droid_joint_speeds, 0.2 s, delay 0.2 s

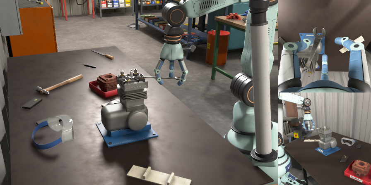R joints -30 -18 117 -6 72 -71, 256 132 253, 1 -1 -100, -21 98 -1, 64, tips 0 -41 147, 34 20 147, -34 20 147. Torso joints 207. Base. Camera -22 1242 711, 32 -86 -41, -94 -34 0

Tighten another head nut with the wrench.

[-0.29, 0.42, -0.41, -0.04, 0.04, 1.82, 0.63, 0.000, 0.005, -0.002, 0.000, 0.000, 0.000, 0.000, 0.000, 0.000, 0.000, 0.000, 0.000, 0.00]
